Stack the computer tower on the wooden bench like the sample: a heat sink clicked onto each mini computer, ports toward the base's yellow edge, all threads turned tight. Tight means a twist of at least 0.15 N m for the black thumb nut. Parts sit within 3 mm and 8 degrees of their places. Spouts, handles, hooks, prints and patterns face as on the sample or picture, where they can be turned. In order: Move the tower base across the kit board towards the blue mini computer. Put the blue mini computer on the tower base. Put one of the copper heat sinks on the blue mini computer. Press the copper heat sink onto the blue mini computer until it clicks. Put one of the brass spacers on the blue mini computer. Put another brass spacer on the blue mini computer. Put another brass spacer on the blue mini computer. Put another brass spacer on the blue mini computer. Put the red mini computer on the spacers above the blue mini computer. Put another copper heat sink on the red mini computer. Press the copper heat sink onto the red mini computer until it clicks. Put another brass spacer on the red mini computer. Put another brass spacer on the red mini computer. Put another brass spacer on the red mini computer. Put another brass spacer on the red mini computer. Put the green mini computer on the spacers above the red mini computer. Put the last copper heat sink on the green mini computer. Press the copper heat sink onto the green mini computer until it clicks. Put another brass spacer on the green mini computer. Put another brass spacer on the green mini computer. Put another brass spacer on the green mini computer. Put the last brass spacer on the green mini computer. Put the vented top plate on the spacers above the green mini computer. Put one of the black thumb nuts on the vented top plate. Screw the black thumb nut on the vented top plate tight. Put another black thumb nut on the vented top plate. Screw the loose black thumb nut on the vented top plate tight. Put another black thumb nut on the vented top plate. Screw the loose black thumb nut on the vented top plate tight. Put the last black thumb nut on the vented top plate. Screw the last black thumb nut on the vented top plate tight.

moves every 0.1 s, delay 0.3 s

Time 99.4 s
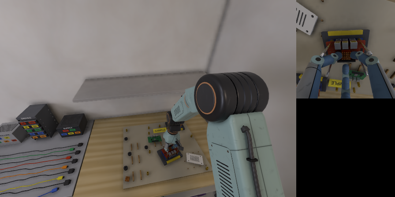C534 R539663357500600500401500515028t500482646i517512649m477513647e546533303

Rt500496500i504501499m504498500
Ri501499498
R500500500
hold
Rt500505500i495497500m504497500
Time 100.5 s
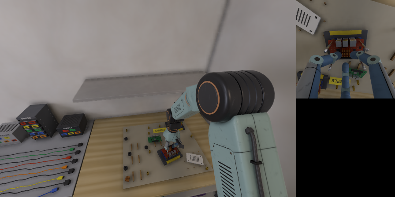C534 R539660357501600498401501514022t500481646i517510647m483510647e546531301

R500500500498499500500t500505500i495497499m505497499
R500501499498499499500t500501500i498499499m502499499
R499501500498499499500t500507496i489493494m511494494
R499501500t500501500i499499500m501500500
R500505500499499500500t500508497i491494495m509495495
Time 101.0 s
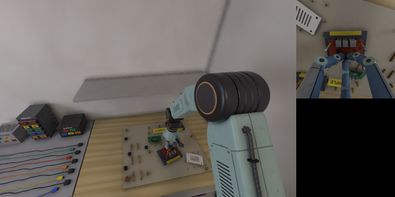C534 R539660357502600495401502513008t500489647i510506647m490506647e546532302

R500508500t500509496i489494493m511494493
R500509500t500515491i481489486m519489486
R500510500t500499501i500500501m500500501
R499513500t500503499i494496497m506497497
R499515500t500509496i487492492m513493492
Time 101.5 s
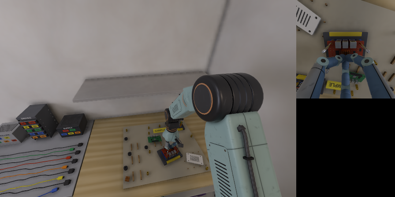C534 R539662357502600493401503511000t500493645i506503644m494503644e545534304

R500516500t500513493i483490488m517491488
R500517500t500514492i481489486m518490487
Rt500514492m519489486
Rt500516491i479487484m520488485
Rt500517490i477486482m522487483
Rt500518489i477486481m523487482
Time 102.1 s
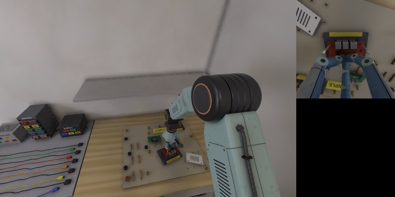C534 R539662357503600494401503511000t500494643i505503643m495503643e545534305

R499515500499500500500
R499509500i476486481
R499502500m524486481
R499497500
R499494500m523487481
R500494500t500517489i478487482m522488482
Rt500515491i480488485m520489485
Rt500514492i481489486m519489487
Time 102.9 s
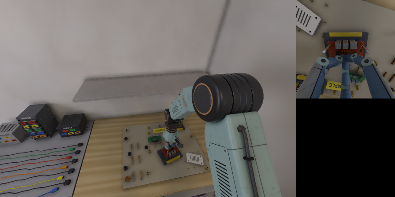C534 R539662356503600493401504511000t500494644i505503644m495503644e545534304

Rm518490487
R500500500t500514492i482490487m517490487
R500493500t500510494i486492490m514493490
R500482500t500498498i499499497m501499497
R499474501t500488501i510505501m490506501
R498471502t500486502i513507502m487507502
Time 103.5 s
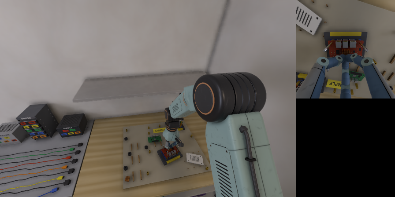C534 R539660356503600493401503511000t500493645i505503644m494503644e545533302

R492478508501501500500
R485490518502503501500t500496501i506504502
R479505526503504501500m498501501
R474515532503504501500
R472520533504505501500i499500500m501500500
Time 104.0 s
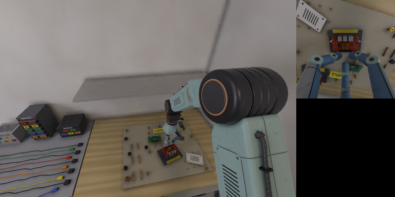C534 R537648359502600494401503512022t500480646i516509646m484509645e546528297

R472523533504505502500m501500500
R472524533505505502500
R474524532505505502500
R474523531504504502500
R476522530504504502500
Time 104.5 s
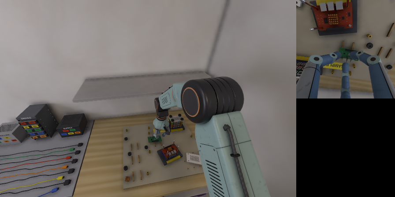C534 R522656377500600500402500521025t500479646i518510646m482510646e538542311

R480518524504503502500
R485513518503502501500
R492507510502502501500
hold
hold
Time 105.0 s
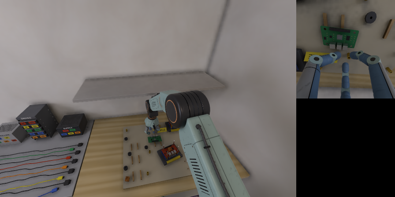C534 R509668393498600507404496528025t500479646i517510646m482510646e531557320

R500500500
hold
R500502500499500499500
R499507500497500499500
R498511501495500499500
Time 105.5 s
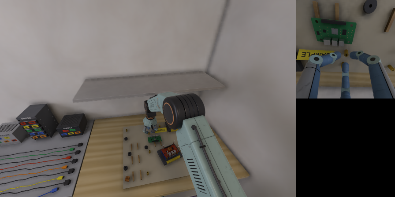C534 R508669395497600508405495529025t500479646i517510646m482510646e531558320

R498512501495500498500
R499509501496500498500
R500505500
R500502499499500500500
hold
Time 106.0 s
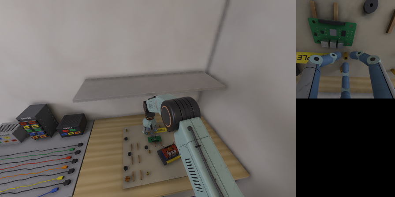C534 R508673395500600501405499530025t500479646i517510646m482510646e529565324

R500500500
Rt500508500i493496500m507496500
Rt500501499i498499499m502499499
Rt500501500i499499500m501500500
Rt500504500i496498500m504498500
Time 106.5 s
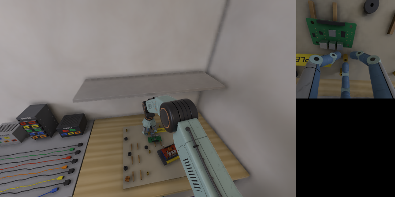C534 R508674395500600500405500530022t500481646i516509647m483509646e529566324

Rt500503501i497498501m503499501
Rt500504500i496498500m504498500
Rt500501500i499499500m501499500
Rt500504498i495497497m505497497
Rt500505498i493496496m507496496
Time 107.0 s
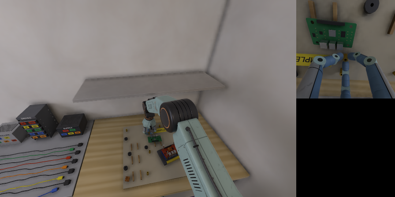C534 R508674395500600500405500530012t500486647i512507647m488507647e529565324

Rt500505498
R500498500501500500500
R501493499504500501500
R503485495506500502500
R508476486506500502500
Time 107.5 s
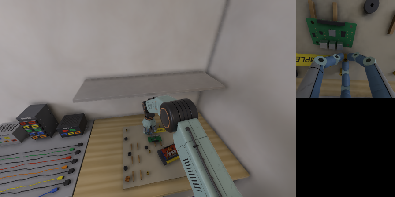C534 R508674395500600500405500530008t500487646i510506646m490506646e529565324

R513471476504501502500
R517471469501502500500
R520472465498502499500
R521474464496502499500
R521474463496502499500
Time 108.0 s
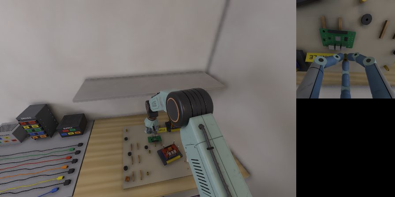C534 R513661385497600509405495531008t500487646i510506646m490506646e534546313

R521476462496502499500
R521477463496502499500
R520481465496502499500
R516488470496502499500
R511499480
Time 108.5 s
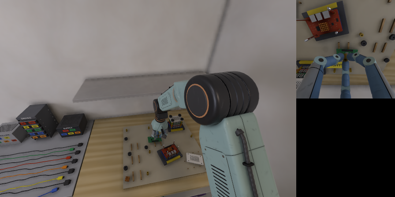C534 R524647365499600504406497535008t500487646i510506646m490506646e541529297

R506507490498501499500
hold
hold
R500500500
hold
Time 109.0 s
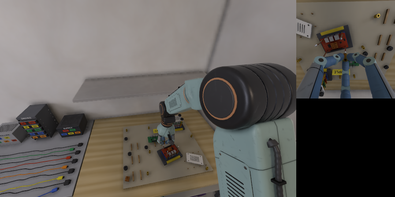C534 R529646355500600500407500537008t500487646i510506646m490506646e544525292

R500501500
R500502500
R500504500
R501505500
R501504500
R500504500
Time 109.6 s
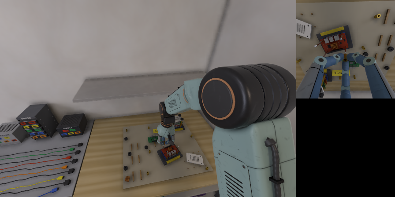C534 R529647355500600500407500537008t500487646i510506646m490506646e543526293

R499505500t500505498i495496498m505497498
R500504500
R500504500
hold
hold
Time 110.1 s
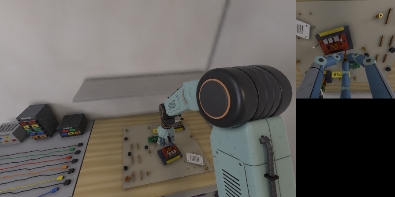C534 R529650355500600500407500537008t500488646i510506646m489506646e543526294

hold
R500507500
R500515500
R500521501
R500523500
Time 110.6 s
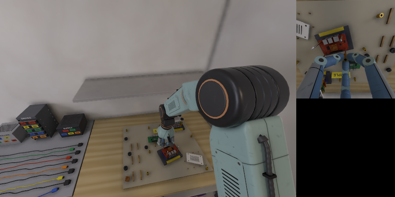C534 R529651355500600500407500537008t500488646i510506646m489506646e543527295

R500520500
R500515500
R500508500
hold
hold
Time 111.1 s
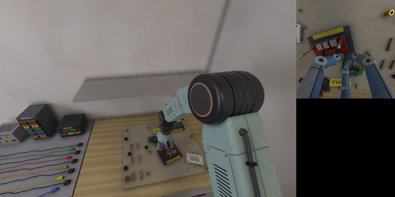C534 R529662355500600500407500537008t500488646i510506646m489506646e541532301

hold
Rt500502499i497498499m502498499
R500499500t500500501i499500500m501500500
Rt500498500i502501500m498501500
Rt500496500i504502500m496502500
Rt500494499i507504499m494503499
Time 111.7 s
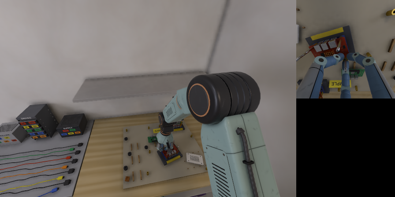C534 R529663355500600500407500537009t500487647i510506647m489506646e541532301

Rt500495500i506503500m495503500
R500499500
R500490500
R500479500t500499500
R500469500
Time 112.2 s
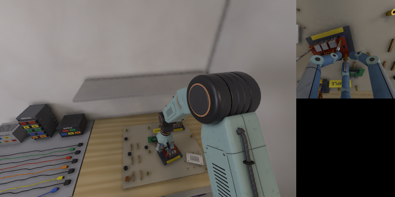C534 R529662355500600500407500537023t500481646i517509646m483509646e541532301

R499466500
R492473500500503500500
R483487501500506500500
R473505504500509500500
R466519504499512500500
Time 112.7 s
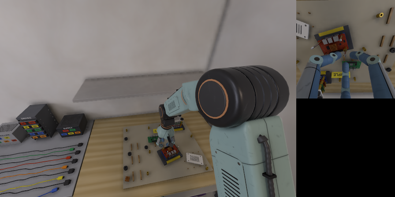C534 R528648355500600500408500539024t500480646i518510647m483510646e543526293

R465529503499513501500
R469531503500512501500
R479527502501508500500
R488523501501504500500
R495512500
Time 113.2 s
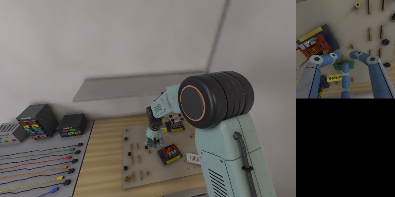C534 R511658357500600499418500557024t500480646i518510647m483510646e534533300

R499504500500501501500
hold
hold
R501510500
R501521500
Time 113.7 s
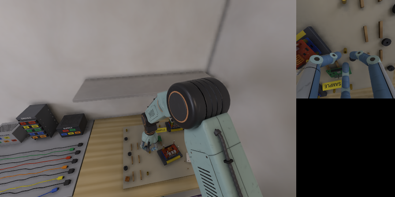C534 R508664357500600500420500561024t500480646i518510647m483510646e531537303

R500524500
R500520500
R500511500
hold
hold
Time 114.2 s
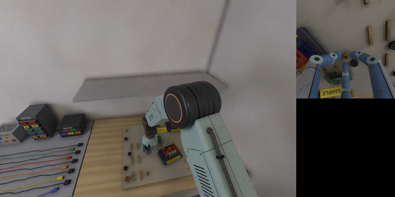C534 R508673357500600500420500561024t500480646i518510647m483510646e529542308

Rt500505500i495498500m504498500
Rt500510500m508495500
Rt500505500i495498500m504498500
Rt500505500i495497500m504498500
Rt500501499i498499499m502499499
Rt500504498i495497497m505497497
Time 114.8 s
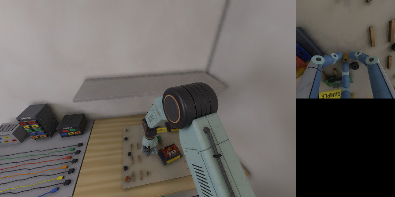C534 R508674357500600500420500561013t500486647i514508647m487507647e529542308

R500498500i497498498m504497498
R500488500i496498498m504497498
R502475500500499500500
R506461501500496500500i497498498
R512453502500493500500
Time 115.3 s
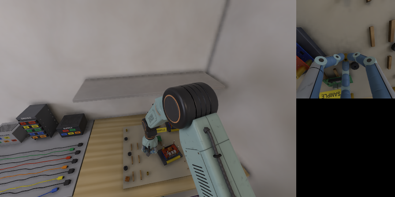C534 R508673357500600500420500561009t500488646i511507646m489506646e529541307

R520457503500488500500
R527464504500484499500t500504499i496497498m505497498
R531474504499482499500t500505498i495497498m506497497
R531484504499481499500
R531490505500481500500m506496497
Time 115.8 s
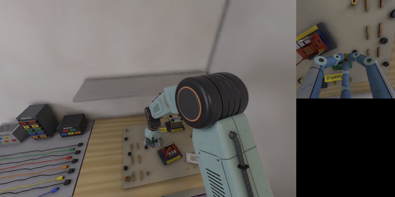C534 R515651358499600501412499548009t500488646i511506646m489506646e538529297

R530492505500482500500
R531494504500482499500
R530496504500482499500
R529498504500482500500m504497497
R526501504500484500500m505496497
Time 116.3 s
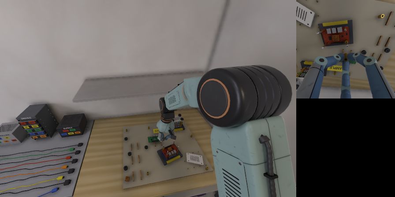C534 R532644360499600500401499515008t500488646i511506646m490506646e545526294

R520507503500488499500t500503498i497498498m503497498
R512511502500493499500
R505508501t500503499
hold
hold
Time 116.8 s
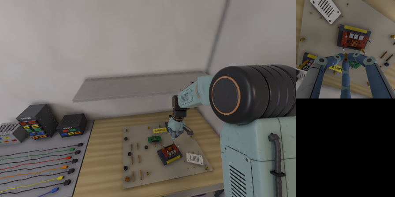C534 R546645362500600500401500487008t500488646i511506646m490506646e550527296

hold
R500501500501500500500
R500503501
R500504501
R500504501500499500500
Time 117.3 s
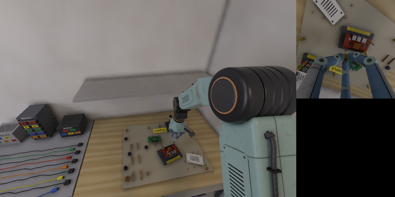C534 R546646362500600500401500486008t500488646i511506646m490506646e550527296

R500504501
R500505500
R500505500
R500505500
hold
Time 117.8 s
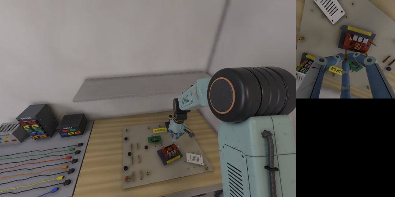C534 R546648363500600500401500485008t500488646i511506646m490506646e550528298

R500501500
hold
hold
R500507500
R500515500t500504498i498498499m503498499
R500521500
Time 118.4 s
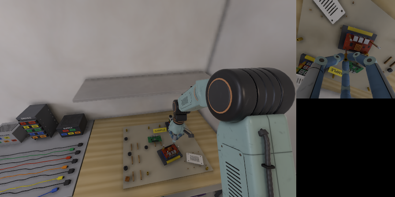C534 R546650363500600500401500485008t500488646i511506646m490506646e550529298

R500523500
R500521500
R500516500
R500508500
hold
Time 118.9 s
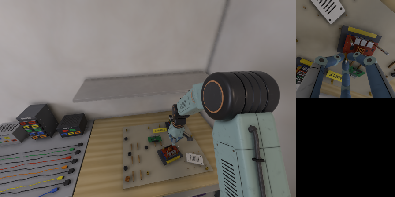C534 R546660363500600500401500485009t500488646i512506646m489506646e550534304

hold
R500499500
Rt500501500i499499500m501499500
Rt500499500i501500500m499500500
Rt500497500i503502500m497501500
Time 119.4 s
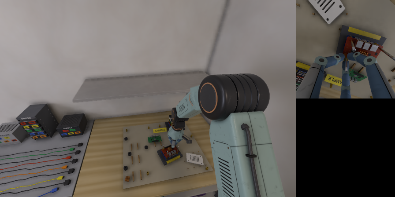C534 R546663363500600500401500485009t500488646i512506646m490506646e550534305

Rt500495500i504503500m496503500
Rt500494500i505503500m495503500
R500498500t500495500m495503500
R500488500
R500477500
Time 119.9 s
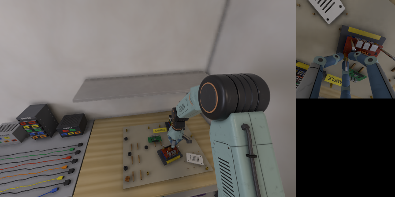C534 R546662363500600500401500485016t500484646i515508646m486508647e550534305

R500465499t500499500
R499458499
R495463496
R489473491
R480490482500499500500
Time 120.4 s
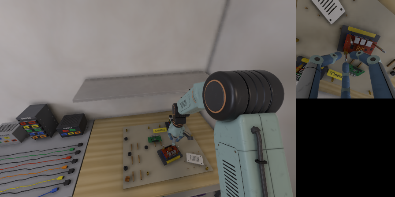C534 R546650363500600501401500485024t500480646i518510646m482510647e550528297

R472504474500498500500
R467513470
R465517468499499500500
R464519466499498500500
R465518468499498501500
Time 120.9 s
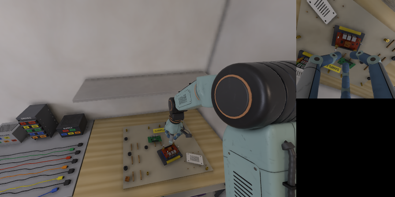C534 R536643354500600501401501483025t500480646i518510646m482511647e546523288

R465517468500498501500
R465518468500498501500
R466519469499498501500
R470521473
R480521482
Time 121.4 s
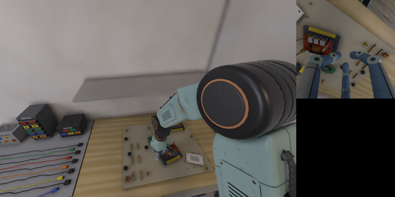C534 R516653336500600501402501480025t500480646i518510646m482511647e537523286

R490519490500499500500
R496511496
hold
R500500500
hold
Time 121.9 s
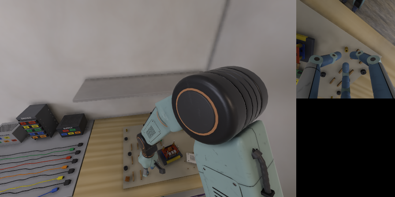C534 R505664325501600500403501477025t500480646i518510646m482511647e529526288

R500502500
R500511500
R500520500
R500523501
R500520501
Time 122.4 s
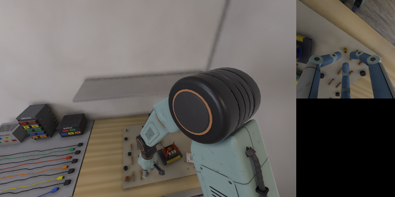C534 R505665325500600500403500477025t500480646i518510646m482511647e528527290

R500511500
hold
hold
R500500500
Rt500505500i495497500m505497500
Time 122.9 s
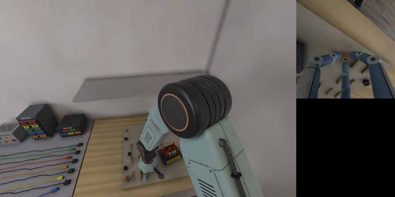C534 R505674325500600500403500477025t500480646i518510646m482511647e525532295

Rt500501499i498499499m502499499
Rt500504498i494497497m506496497
Rt500504500i496498500m504497500
Rt500502501i498499501m502499501
Rt500502502i499499502m502499502
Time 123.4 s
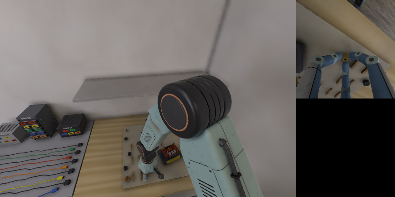C534 R505674325500600500403500477019t500482646i515508646m485509646e525532295

Rt500503501i497498501m503498501
Ri499499500m501499500
Rt500504498i495497497m505497497
Rt500505497i493496496m508496496
R500498500m507496496
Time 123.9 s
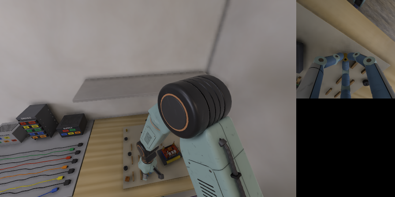C534 R505674325500600500403500477010t500487647i511506647m489506647e525532295

R501488500
R503475501
R510463505500499500500
R518456511500498500500m505496497
R528461517499497500500
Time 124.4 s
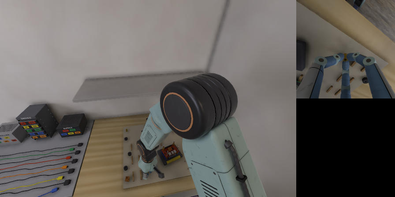C534 R505668325500600500403500477008t500487646i510506646m490506646e528529291

R536469522499496500500
R542477526500495500500
R544484527500495499500
R546486528500495499500
R545487528501495499500
